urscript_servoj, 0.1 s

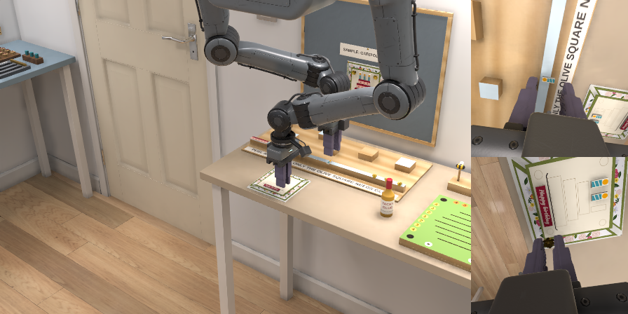R joints 5 16 -88 87 -16 -71 13, 73 22 49, 0 0 -100, 100 0 0, 14. L joints 9 8 -56 79 -45 -73 10, 269 -20 82, 0 0 -100, -100 -2 0, 32. Torso joints 772. Base. Camera -1145 -850 963, 66 57 -48, 64 -77 -4
servoj([0.0850, 0.2735, -1.5345, 1.5206, -0.2853, -1.2376, 0.2315]) # right
rq_move(218) # right
servoj([0.1604, 0.1319, -0.9747, 1.3745, -0.7806, -1.2731, 0.1722]) # left
rq_move(167) # left
set_torso([0.772])
set_base([0.000, 0.000, 0.0000])

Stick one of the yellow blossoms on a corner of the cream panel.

servoj([0.0922, 0.2603, -1.5452, 1.4765, -0.2739, -1.2054, 0.2279]) # right
rq_move(224) # right
servoj([0.1800, 0.1338, -1.0115, 1.3358, -0.7422, -1.2345, 0.1630]) # left
